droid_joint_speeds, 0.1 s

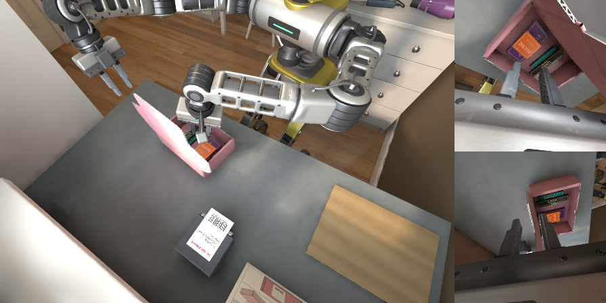R joints 102 23 -73 39 -83 108 -71, 581 -206 1009, -4 27 -96, -100 -5 2, 29. L joints 102 19 -91 76 -74 86 -85, 501 27 932, 0 -19 -98, 60 -79 16, 30. Torso joints 291. Base. Camera 695 360 1459, -32 -38 -87, -70 71 -5

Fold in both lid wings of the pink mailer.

[-0.06, 0.05, 0.01, 0.14, 0.01, -0.04, 0.08, 0.73, 0.03, 0.77, 0.15, 0.25, 0.30, -0.05, 0.89, 0.73, 0.000, 0.000, 0.000, 0.00]
